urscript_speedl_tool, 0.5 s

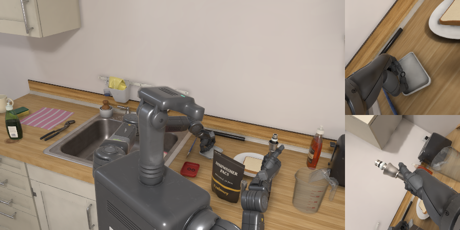R 351 622 970, -19 -26 95, 98 -6 18, 0, tips 64 96 78, 23 43 57, 5 43 52, -12 41 46, -28 38 49. L 199 865 1334, 1 100 2, -71 2 -71, 7, tips 18 -31 107, 18 -63 108, 6 -43 74, -10 -40 66, -22 -39 60. Base. Camera 865, 1 45 90, 100 -2 0

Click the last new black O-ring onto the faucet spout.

speedl(in_tool([0.000, 0.000, 0.000, 0.00, 0.00, 0.00]), a=5) # right
rq_move(255) # right
set_thumb([0.000, 0.000, 0.000]) # right
set_index([0.000, 0.000, 0.000]) # right
set_middle([0.000, 0.000, 0.000]) # right
set_ring([0.000, 0.000, 0.000]) # right
set_little([0.000, 0.000, 0.000]) # right
speedl(in_tool([0.002, 0.000, 0.000, 0.00, 0.00, 0.00]), a=5) # left
rq_move(236) # left
set_thumb([0.000, 0.000, 0.000]) # left
set_index([0.000, 0.000, 0.000]) # left
set_middle([0.000, 0.000, 0.000]) # left
set_ring([0.000, 0.000, 0.000]) # left
set_little([0.000, 0.000, 0.000]) # left
set_base([0.000, 0.000, 0.000])
